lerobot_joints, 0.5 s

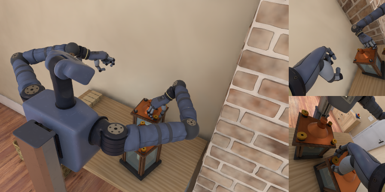R joints 83 45 -82 81 125 -97 -95, 493 -206 1076, -3 4 -100, -68 73 5, 33, tips 15 23 124, 24 71 125, 6 71 126, -10 40 66, -21 39 59. L joints 97 66 -72 128 83 -46 27, 480 116 1281, 33 -34 -88, -62 63 -47, 18, tips 17 -24 106, 17 -70 108, 6 -44 74, -10 -40 66, -21 -39 60. Torso joints 781. Base. Camera -450 -606 1994, 71 36 -61, 51 -86 7
{"right_j1.pos": 83.3, "right_j2.pos": 44.8, "right_j3.pos": -82.2, "right_j4.pos": 80.5, "right_j5.pos": 124.7, "right_j6.pos": -96.6, "right_j7.pos": -94.8, "right_grip.pos": 34, "right_thumb_x.pos": 14.5, "right_thumb_y.pos": 22.9, "right_thumb_z.pos": 123.9, "right_index_x.pos": 24.2, "right_index_y.pos": 70.8, "right_index_z.pos": 125.5, "right_middle_x.pos": 6.4, "right_middle_y.pos": 71.2, "right_middle_z.pos": 125.6, "right_ring_x.pos": -9.8, "right_ring_y.pos": 40.0, "right_ring_z.pos": 65.9, "right_little_x.pos": -21.4, "right_little_y.pos": 39.0, "right_little_z.pos": 59.3, "left_j1.pos": 97.5, "left_j2.pos": 65.7, "left_j3.pos": -72.5, "left_j4.pos": 127.8, "left_j5.pos": 82.8, "left_j6.pos": -46.0, "left_j7.pos": 27.0, "left_grip.pos": 19, "left_thumb_x.pos": 17.0, "left_thumb_y.pos": -23.9, "left_thumb_z.pos": 106.0, "left_index_x.pos": 16.8, "left_index_y.pos": -70.3, "left_index_z.pos": 107.6, "left_middle_x.pos": 6.5, "left_middle_y.pos": -43.8, "left_middle_z.pos": 73.9, "left_ring_x.pos": -9.6, "left_ring_y.pos": -40.1, "left_ring_z.pos": 65.6, "left_little_x.pos": -21.5, "left_little_y.pos": -38.7, "left_little_z.pos": 59.7, "t1.pos": 780.9, "forward.pos": 0.0, "left.pos": 0.0, "turn_left.pos": 0.0}

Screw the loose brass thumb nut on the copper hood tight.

{"right_j1.pos": 83.9, "right_j2.pos": 44.9, "right_j3.pos": -83.0, "right_j4.pos": 80.6, "right_j5.pos": 125.1, "right_j6.pos": -96.3, "right_j7.pos": -94.7, "right_grip.pos": 25, "right_thumb_x.pos": 14.5, "right_thumb_y.pos": 26.9, "right_thumb_z.pos": 124.9, "right_index_x.pos": 24.2, "right_index_y.pos": 65.8, "right_index_z.pos": 125.5, "right_middle_x.pos": 6.4, "right_middle_y.pos": 65.2, "right_middle_z.pos": 125.6, "right_ring_x.pos": -9.9, "right_ring_y.pos": 39.9, "right_ring_z.pos": 65.8, "right_little_x.pos": -20.6, "right_little_y.pos": 39.1, "right_little_z.pos": 59.7, "left_j1.pos": 97.6, "left_j2.pos": 65.6, "left_j3.pos": -72.4, "left_j4.pos": 127.8, "left_j5.pos": 83.0, "left_j6.pos": -46.1, "left_j7.pos": 26.9, "left_grip.pos": 19, "left_thumb_x.pos": 17.0, "left_thumb_y.pos": -23.3, "left_thumb_z.pos": 106.2, "left_index_x.pos": 16.7, "left_index_y.pos": -70.6, "left_index_z.pos": 107.6, "left_middle_x.pos": 6.5, "left_middle_y.pos": -43.4, "left_middle_z.pos": 73.8, "left_ring_x.pos": -9.6, "left_ring_y.pos": -40.1, "left_ring_z.pos": 65.7, "left_little_x.pos": -20.9, "left_little_y.pos": -38.9, "left_little_z.pos": 59.2, "t1.pos": 780.2, "forward.pos": 0.0, "left.pos": 0.0, "turn_left.pos": 0.0}
